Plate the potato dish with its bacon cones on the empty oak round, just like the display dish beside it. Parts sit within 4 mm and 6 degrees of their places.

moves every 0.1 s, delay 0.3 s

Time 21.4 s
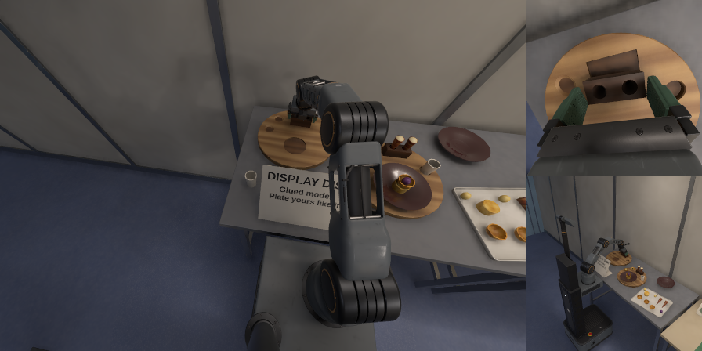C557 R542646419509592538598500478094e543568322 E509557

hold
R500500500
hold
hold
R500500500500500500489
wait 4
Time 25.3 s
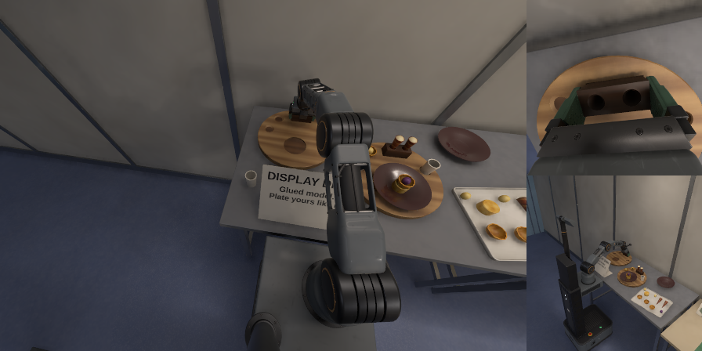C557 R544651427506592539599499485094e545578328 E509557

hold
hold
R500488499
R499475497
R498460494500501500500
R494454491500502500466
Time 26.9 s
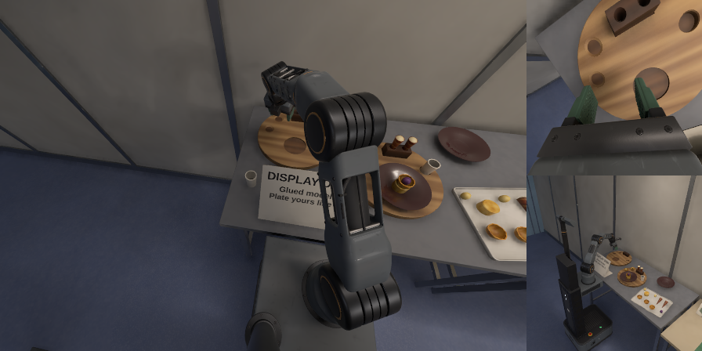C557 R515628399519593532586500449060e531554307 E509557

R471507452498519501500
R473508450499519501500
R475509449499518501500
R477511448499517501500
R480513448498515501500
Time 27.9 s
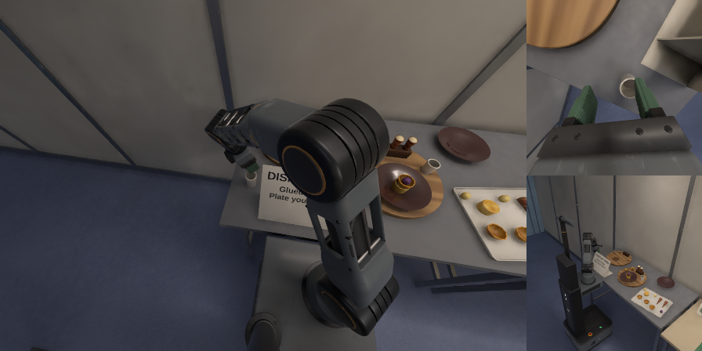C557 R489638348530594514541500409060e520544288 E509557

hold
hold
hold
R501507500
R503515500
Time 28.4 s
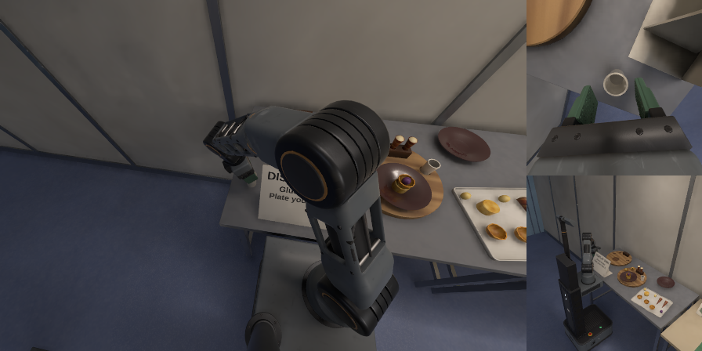C557 R489640344530595512539500408060e520544287 E509557

R504518501
R504516501
R504514501
R503512501
hold
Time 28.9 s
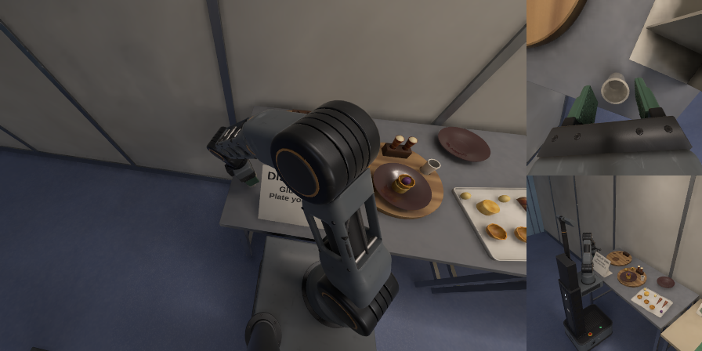C557 R490647345530595512539500408060e518546290 E509557

R500502500
hold
hold
R500500500500500500477
hold
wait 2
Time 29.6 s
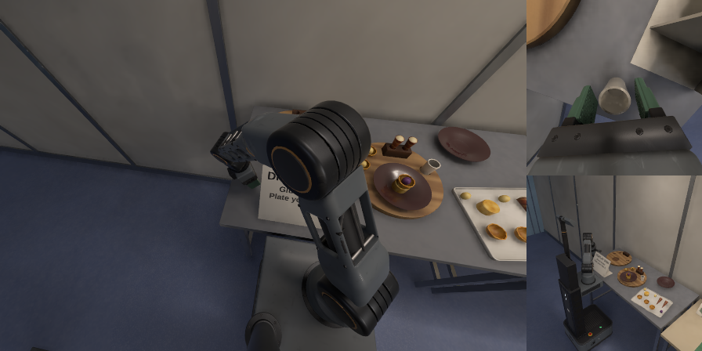C557 R491650345530595512539500408060e518547291 E509557

hold
hold
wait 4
R500488500
R500477502
R501468513500499500500
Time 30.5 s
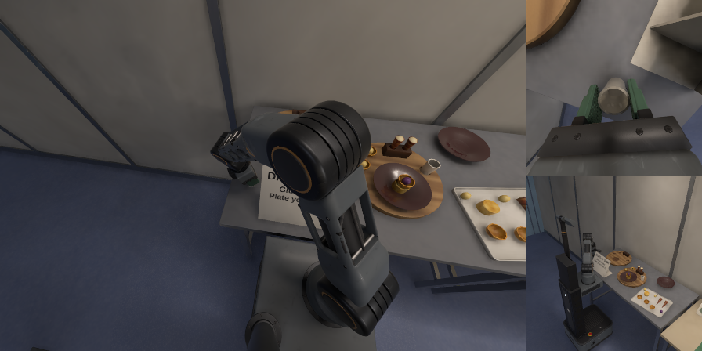C557 R491650345530595512539500408041e518547291 E509557

R503465527500498500500
R508470539500497500500
R514477545500496500500
R520484548500495500500
R524487548501495500500
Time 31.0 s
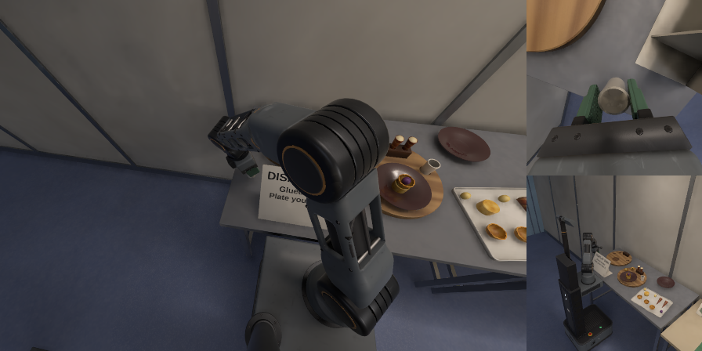C557 R492636352529595513541500409041e522545290 E509557

R528490547501495500500
R531493545501494499500
R535495542500494499500
R539496538500494500500
R543498534501494500500
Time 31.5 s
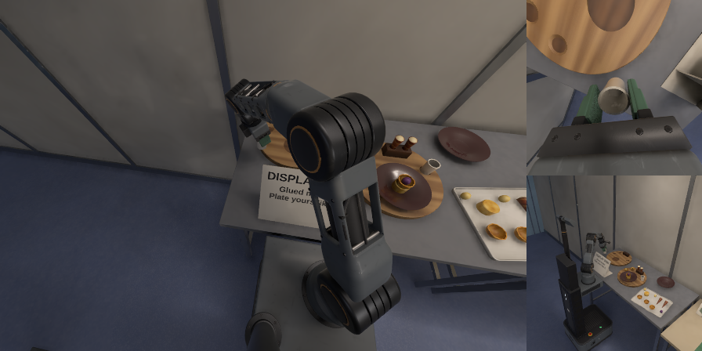C557 R504629378528595515549500413041e526550301 E509557

R546499530501494500500
R548501526501494500500
R550502522501494500500
R551504517500495500500
R552505513500496500500
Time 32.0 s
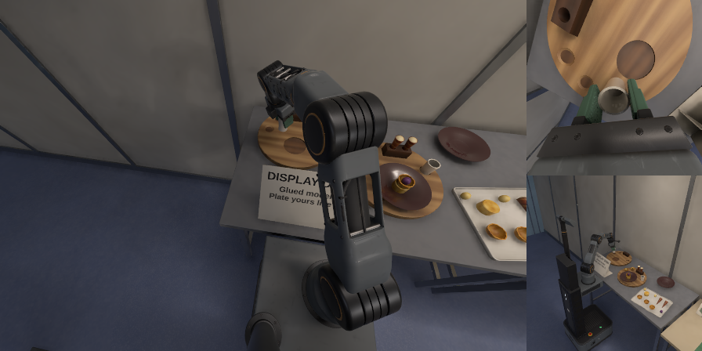C557 R526627396526595518558500419041e535555310 E509557

R553507508500496499500
R550508504501496499500
R539510499
R526511496500499500500
R513507497500499500500
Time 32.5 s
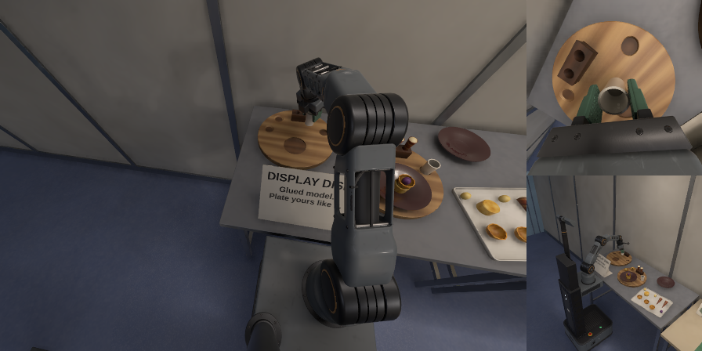C557 R554630404525595520565499424041e546557313 E509557

hold
hold
hold
hold
R504506503
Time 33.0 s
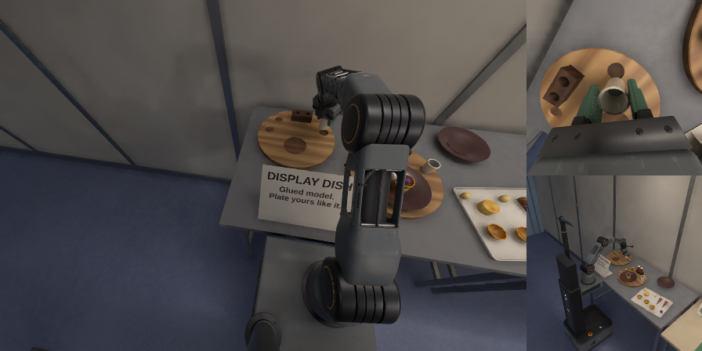C557 R564634403524595521567500426041e549557313 E509557

R508514506
R510521507
R508523506
R505519504
R503513502
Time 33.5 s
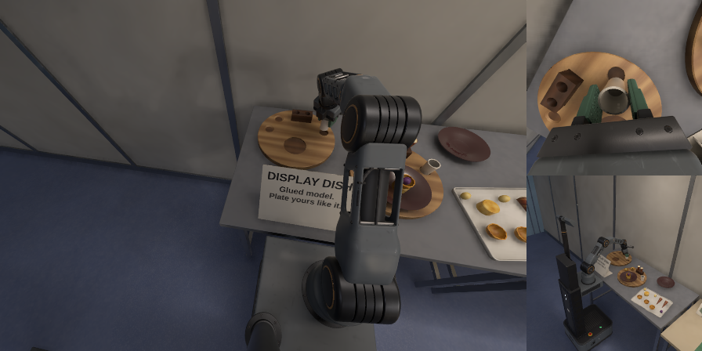C557 R566639405524595521567500426041e550560316 E509557

R501510500
R500509500
R500506500
hold
hold
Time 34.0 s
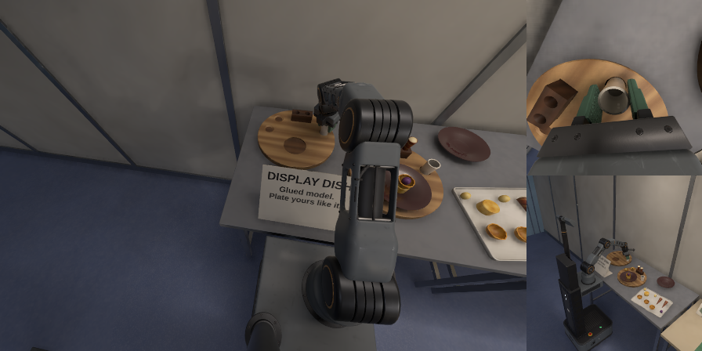C557 R568647406524595521567500425041e551564319 E509557

hold
hold
R500500500500500500515
R500500500500500500510
hold
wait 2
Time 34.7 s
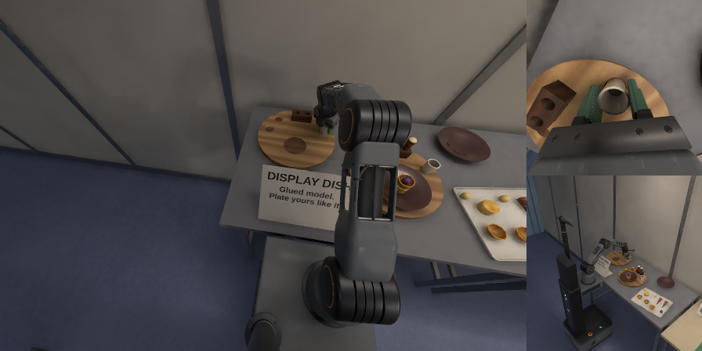C557 R568647406524595521567500425041e551564319 E509557

hold
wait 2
E492498
E469493
E436485
E404477
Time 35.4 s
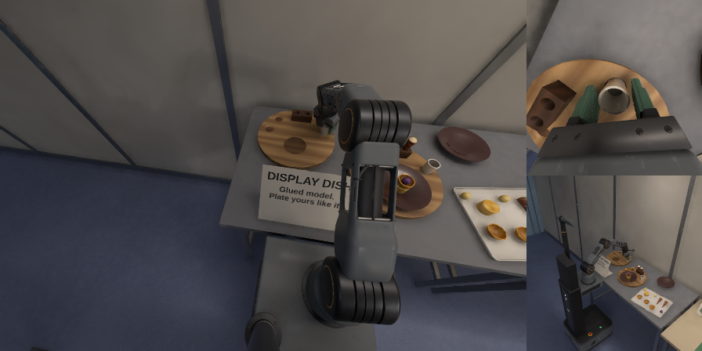C557 R567647406524595521567500426051e551564319 E509557

E382472
E377470
E389473
E417480
hold
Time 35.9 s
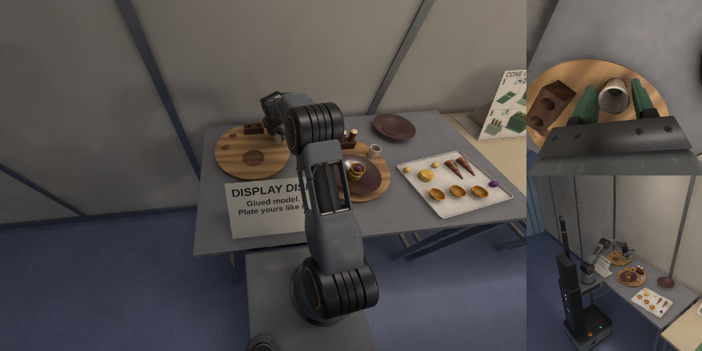C552 R492649417514595529591500459051e512566331 E486552

hold
hold
hold
hold
hold
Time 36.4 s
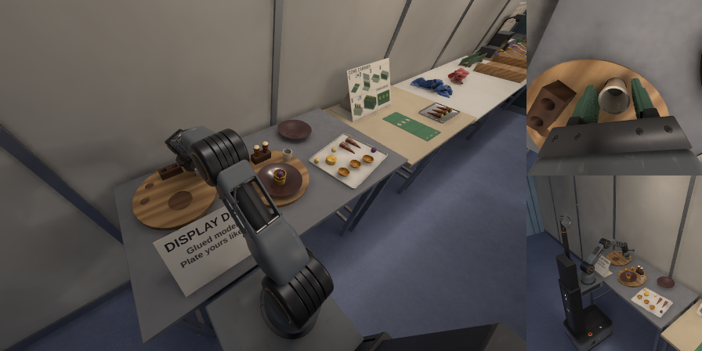C547 R429650401503595532600500493051e478567327 E465547

hold
R500488499
R501475497
R508464494500501500500
R518462492500502500519
R535471493500504500500
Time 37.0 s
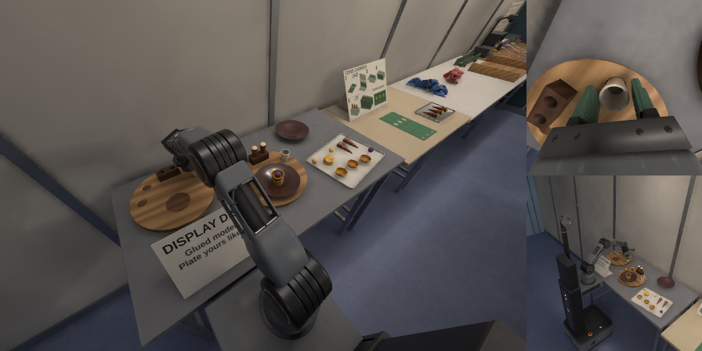C547 R428645400502595532600500493051e478565326 E465547

R549484494500506500500
R556493496500507500500
R557496497501507500500
R558499498501508499500
R558500499500509499500
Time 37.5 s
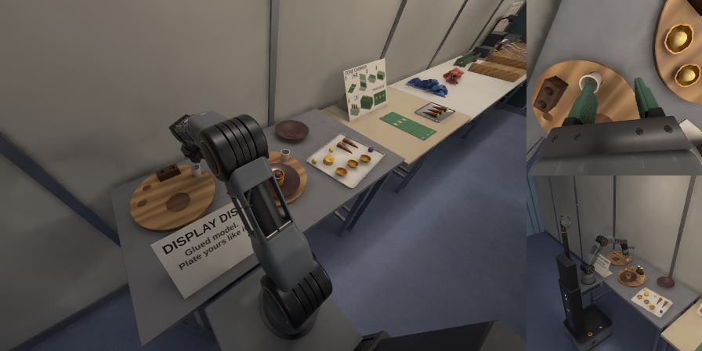C547 R448633397504595532599500485069e491552318 E465547

R558501500500510499500
R558501500501510499500
R558502501501511499500
R557503502500511500500
R557503503500511500500
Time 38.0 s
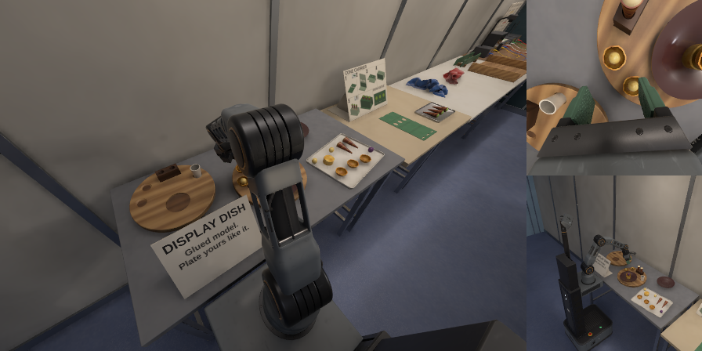C547 R479633396510594533595500469070e504545313 E465547

R558503504501511499500
R558504505501511499500
R557505506501511499500
R557505506500512499500
R557505507501512499500
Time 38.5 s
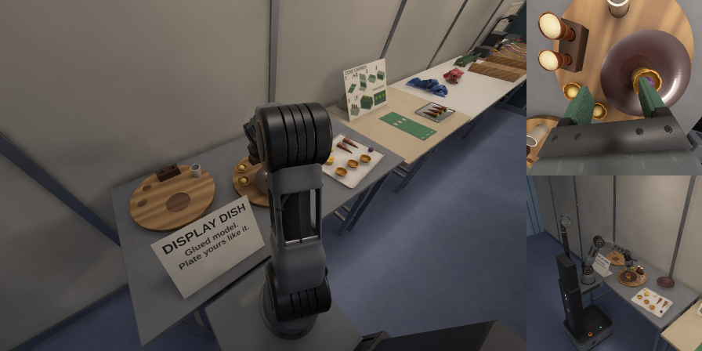C547 R510634398517594531587501451070e513543312 E465547

R558505508501512499500
R558506509501511498500
R557506509500511498500
R556506510500511499500
R556507511501510499500
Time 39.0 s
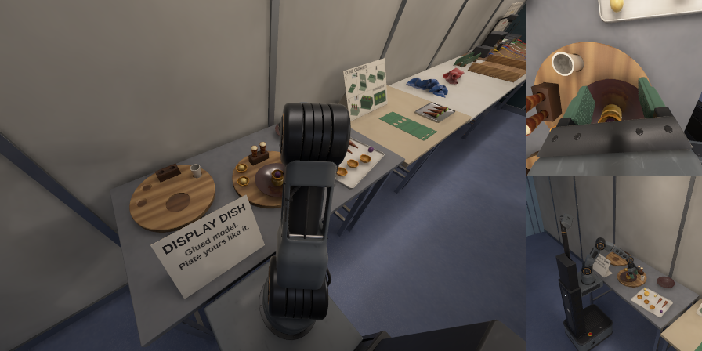C547 R541637402524593527574500433070e522546317 E465547

R556508512501510499500
R556508513501510499500
R556508514501509499500
R555509515500508499500
R554510516500508499500
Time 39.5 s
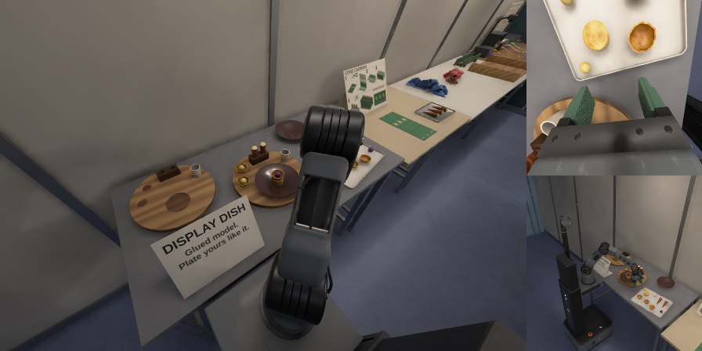C547 R571641407530593523560500420070e533553326 E465547

R553512516501507499500
R551512516501506499500
R540513515501505499500
R526512512500503499500
R512508507
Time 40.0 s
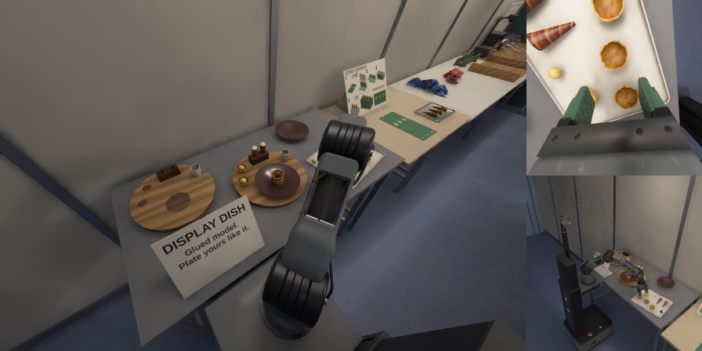C547 R600646415534592519548500413070e547569336 E465547

R504503503
hold
hold
hold
R500506503500502500500
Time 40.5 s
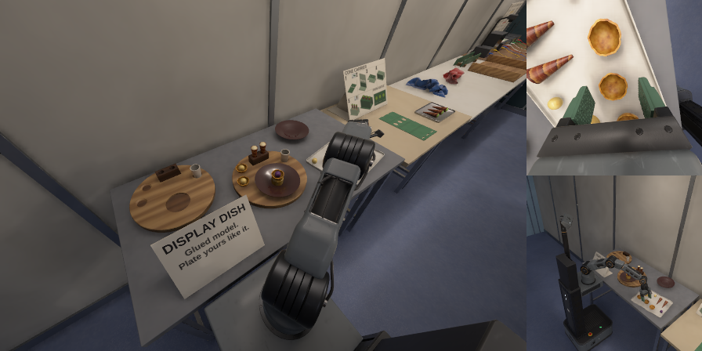C547 R607650418535592518546500411070e551576339 E465547

R500512504500504500500
R501516504500504500500
R502515503501503500500
R503513502
R503510502
R501506501
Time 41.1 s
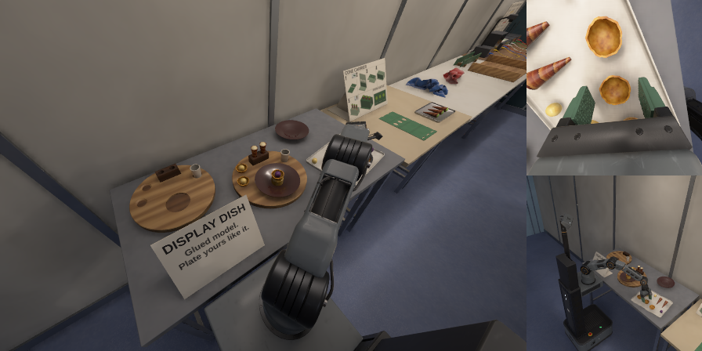C547 R607655420536592516542500409070e552581342 E465547

hold
hold
hold
hold
R501500499
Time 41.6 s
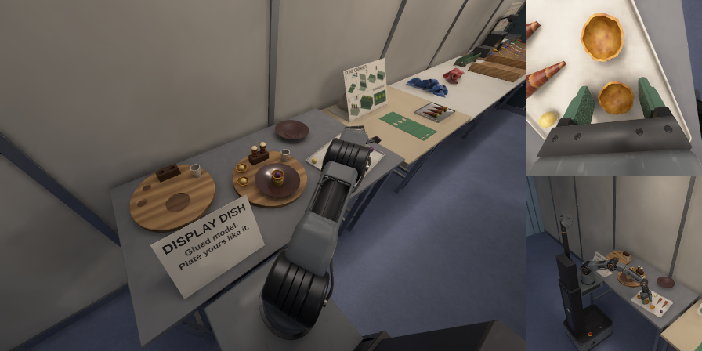C547 R608659420536592516541500409070e553583342 E465547

hold
hold
hold
R500500499
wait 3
R500499500500500500484
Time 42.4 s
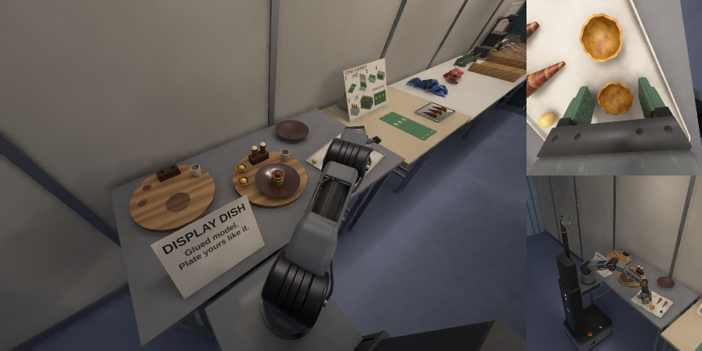C547 R608659420536592516541500409070e553583342 E465547

hold
hold
hold
hold
hold
hold
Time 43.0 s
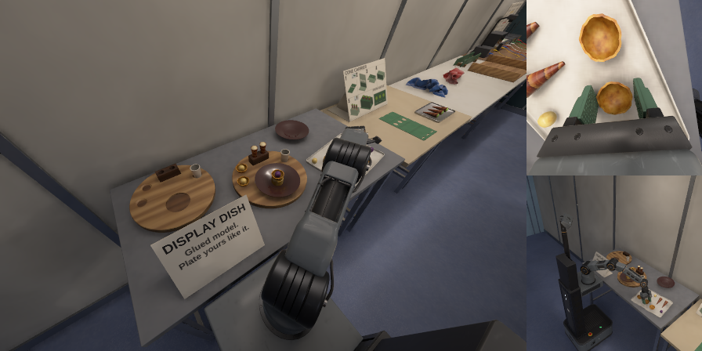C547 R608658420536592516541500409054e553583342 E465547

hold
hold
R500500500500500500497
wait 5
R500489500
R497477500
R483468500500498500500
